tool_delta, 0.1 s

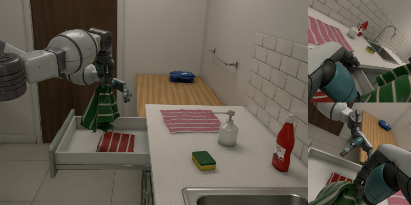R -213 379 1298, 0 100 -1, 19 1 98, 0, tips 22 49 151, 29 69 154, 6 69 153. L -192 492 1467, -17 35 -92, -98 2 19, 115, tips 21 10 153, 30 -126 155, 6 -126 154. Base. Camera 1503, 2 33 94, 100 -5 0

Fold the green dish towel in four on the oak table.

R501500500500501482501t501506498i500494498m500499499 L496499500498506500499t500500499i500500500m500500500 B500500500
